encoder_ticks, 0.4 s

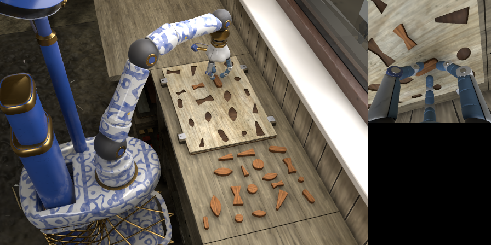R joints -35 27 -13 72 6 82 -12, 512 234 853, -1 0 -100, 82 58 -1, 30, tips 0 -22 147, 20 12 146, -20 12 146. Torso joints 273. Base. Camera 90 -921 1943, 16 64 -75, 97 -25 0
1645,2360,1904,2864,2119,2980,1912,30,0,-22,147,20,12,146,-20,12,146,273,0,0,2048

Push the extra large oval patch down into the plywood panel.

1651,2354,1903,2873,2118,2976,1904,15,0,-14,147,14,9,146,-13,8,146,273,0,0,2048
